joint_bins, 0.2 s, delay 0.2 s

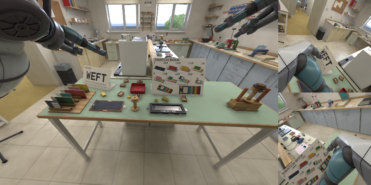R joints 42 113 24 131 83 -80 138, 587 -378 461, 66 34 -67, 33 -93 -15, 85, tips 21 -14 152, 22 129 153, 8 54 95. L joints 107 44 -41 136 44 -115 135, 663 145 389, 65 -49 -58, -56 -83 8, 86, tips 21 14 152, 22 -130 153, 8 -55 93. Torso joints 390. Camera 238 -10 476, 80 -10 -59, -12 -99 0

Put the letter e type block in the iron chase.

138 113 122 135 121 127 116 143 128 134 128 128 122 128 128 128 128 127 136 123 126 131 141 115 142 128 123 128 128 133 128 128 128 128 128
